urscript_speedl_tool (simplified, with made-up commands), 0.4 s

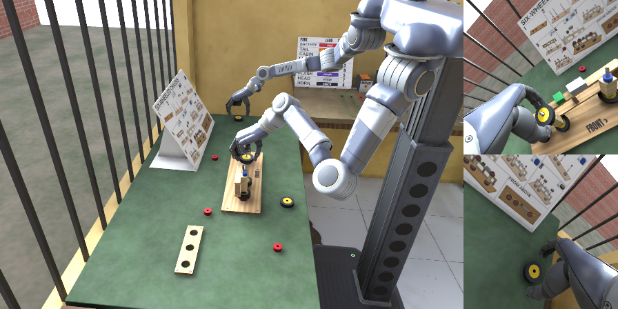R 44 739 1554, -3 100 0, -99 -3 10, 70, tips 15 4 125, 24 89 125, 7 89 126, -9 40 66, -21 39 59. L 59 640 1001, -3 100 0, 99 3 -10, 42, tips 15 -17 125, 24 -74 125, 6 -73 125, -10 -42 56, -22 -42 51. Base. Camera 776, 1 53 85, 100 -1 0

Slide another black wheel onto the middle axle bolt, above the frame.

right: speedl(in_tool([0.000, -0.001, 0.037, 0.00, 0.00, 0.00]), a=5)
right: rq_move(94)
right: set_thumb([0.000, 0.009, -0.002])
right: set_index([0.000, -0.016, 0.000])
right: set_middle([0.000, -0.016, -0.001])
right: set_ring([0.000, 0.000, 0.000])
right: set_little([0.000, 0.000, 0.000])
left: speedl(in_tool([0.000, 0.000, -0.003, 0.00, 0.00, 0.00]), a=5)
left: rq_move(140)
left: set_thumb([-0.002, 0.027, 0.003])
left: set_index([0.002, -0.018, 0.002])
left: set_middle([0.000, -0.015, 0.003])
left: set_ring([0.000, 0.000, 0.000])
left: set_little([0.000, 0.000, 0.000])
set_base([0.000, 0.000, 0.000])
